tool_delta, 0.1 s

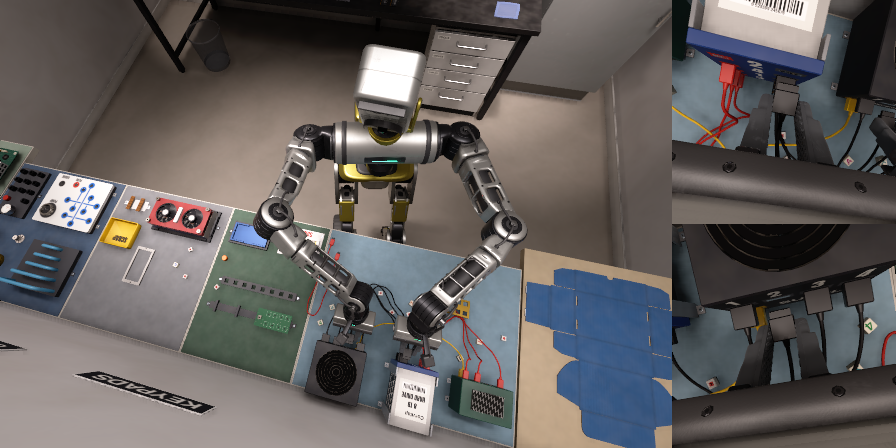R -3 984 6, -11 90 -43, -97 0 24, 23. L 153 916 -30, -10 90 -43, -97 0 23, 23. Base. Camera 1935, -5 94 34, 100 5 0

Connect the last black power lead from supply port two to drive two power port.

R504500506500500500477 L503500506500500501478
